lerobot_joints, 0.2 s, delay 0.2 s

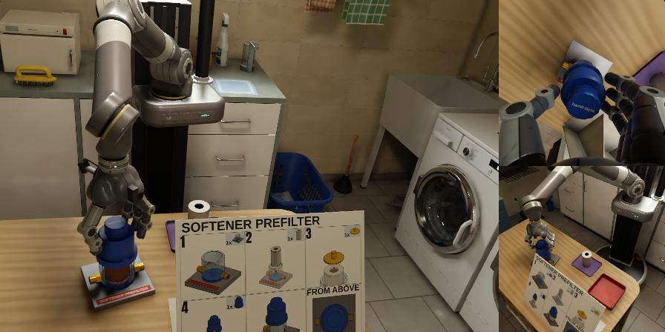R joints 44 51 33 69 -50 80 -153, 673 -300 152, 0 0 -100, -50 87 0, 86, tips 0 -53 176, 30 49 178, 0 56 179, -30 48 178. Torso joints 775. Camera 1481 -435 814, -76 42 -49, 42 90 13
{"j1.pos": 44.3, "j2.pos": 51.3, "j3.pos": 33.2, "j4.pos": 68.8, "j5.pos": -50.4, "j6.pos": 79.6, "j7.pos": -153.1, "grip.pos": 56, "thumb_x.pos": 0.0, "thumb_y.pos": -52.8, "thumb_z.pos": 176.0, "index_x.pos": 30.3, "index_y.pos": 48.6, "index_z.pos": 178.0, "middle_x.pos": 0.0, "middle_y.pos": 56.2, "middle_z.pos": 178.5, "ring_x.pos": -30.3, "ring_y.pos": 47.7, "ring_z.pos": 178.0, "t1.pos": 775.5}

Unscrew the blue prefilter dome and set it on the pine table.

{"j1.pos": 41.7, "j2.pos": 50.0, "j3.pos": 27.9, "j4.pos": 69.0, "j5.pos": -45.4, "j6.pos": 78.2, "j7.pos": -112.7, "grip.pos": 58, "thumb_x.pos": 0.0, "thumb_y.pos": -57.3, "thumb_z.pos": 176.0, "index_x.pos": 30.3, "index_y.pos": 54.2, "index_z.pos": 177.8, "middle_x.pos": 0.0, "middle_y.pos": 54.3, "middle_z.pos": 178.4, "ring_x.pos": -30.3, "ring_y.pos": 54.6, "ring_z.pos": 177.8, "t1.pos": 775.6}
